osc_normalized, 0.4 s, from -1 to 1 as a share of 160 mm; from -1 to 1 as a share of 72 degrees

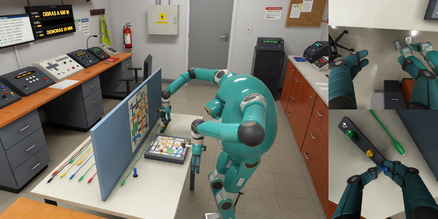R 411 -359 30, 0 0 -100, 52 -85 0, 2, tips 0 -10 145, 12 10 146, -12 8 146. L 303 285 117, -1 0 -100, -35 -94 0, 67, tips 0 43 145, 12 -42 147, -12 -42 147. Base. Camera 536 1251 910, -6 -90 -43, -100 8 -1

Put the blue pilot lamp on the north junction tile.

[0.016, 0.072, 0.266, 0.000, 0.000, 0.000, 1.00, 0.000, 0.000, 0.000, 0.000, 0.000, 0.000, 0.000, 0.000, 0.000, 0.000, 0.000, 0.000, 0.000, 0.000, 0.000, -0.08, 0.000, 0.000, 0.000, 0.000, 0.000, 0.000, 0.000, 0.000, 0.000, 0.000, 0.000, 0.000]
